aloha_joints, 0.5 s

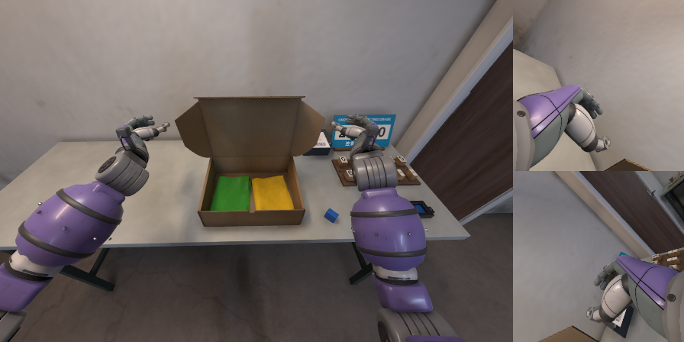R joints 31 13 -1 111 -12 -43 108, 614 -256 1096, 90 42 -13, 42 -91 0, 44, tips 15 18 124, 23 77 126, 6 77 126, -10 40 66. L joints 35 44 -22 110 -18 -50 149, 611 292 1095, 91 -39 -14, -40 -92 0, 44, tips 15 -17 124, 24 -77 125, 6 -77 125, -10 -40 66. Torso joints 492. Base. Head 0 46. Camera 134 0 1385, 70 0 -72, 0 -100 0
[0.619, 0.766, -0.390, 1.925, -0.320, -0.868, 2.594, 0.46, 0.015, -0.017, 0.124, 0.024, -0.077, 0.125, 0.006, -0.077, 0.125, -0.010, -0.040, 0.066, 0.538, 0.229, -0.011, 1.937, -0.215, -0.753, 1.890, 0.46, 0.015, 0.018, 0.124, 0.023, 0.077, 0.126, 0.006, 0.077, 0.126, -0.010, 0.040, 0.066, 0.492, 0.000, 0.000, 0.000, -0.001, 0.802]

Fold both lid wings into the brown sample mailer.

[0.636, 0.737, -0.405, 1.921, -0.335, -0.886, 2.582, 0.46, 0.015, -0.018, 0.124, 0.023, -0.077, 0.125, 0.006, -0.077, 0.125, -0.010, -0.040, 0.065, 0.557, 0.205, -0.022, 1.917, -0.241, -0.754, 1.890, 0.46, 0.015, 0.018, 0.124, 0.023, 0.077, 0.126, 0.006, 0.077, 0.126, -0.010, 0.040, 0.066, 0.491, 0.000, 0.000, 0.000, -0.001, 0.802]
